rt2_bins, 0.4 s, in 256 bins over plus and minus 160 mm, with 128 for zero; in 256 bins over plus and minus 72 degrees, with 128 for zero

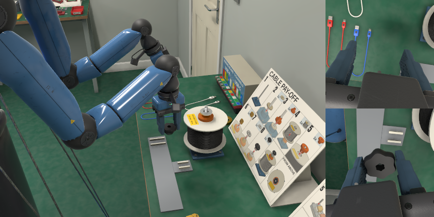R 449 21 976, 0 0 -100, 96 29 0, 47. L 494 308 1019, 42 0 -91, 0 -100 0, 70. Base. Camera 325 -858 1630, 10 83 -54, 99 -14 -4

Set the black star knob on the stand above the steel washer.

0 143 136 145 128 127 154 176 128 128 128 128 128 128 66 128 128 128
